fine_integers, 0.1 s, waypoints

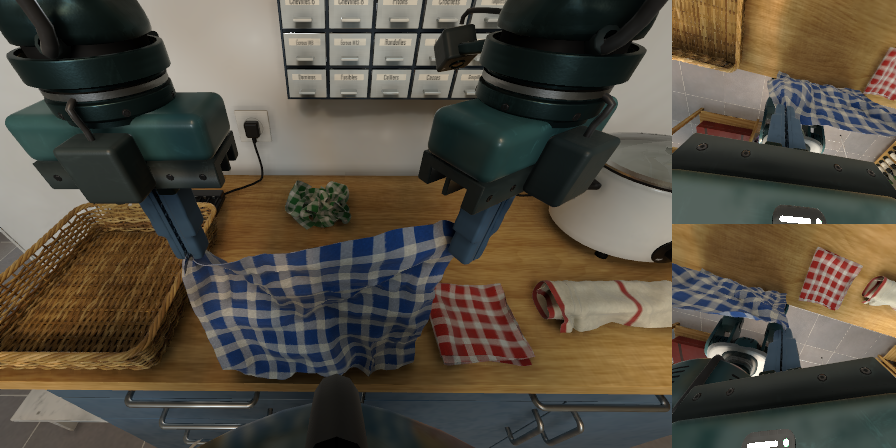R 284 -114 1179, 0 0 -100, 50 -87 0, 0. L 290 131 1176, 0 0 -100, 1 -100 0, 1. Base. Head 0 42. Camera 113 0 1358, 74 0 -67, 0 -100 0
28435,-11398,117934,30361,8057,36,25,29032,13099,117628,31394,154,26,150,0,0,0,14,7330

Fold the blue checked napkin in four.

32067,-11384,115542,30362,8061,60,0,32629,13115,115264,31383,33,36,0,10,-48,3,14,7363
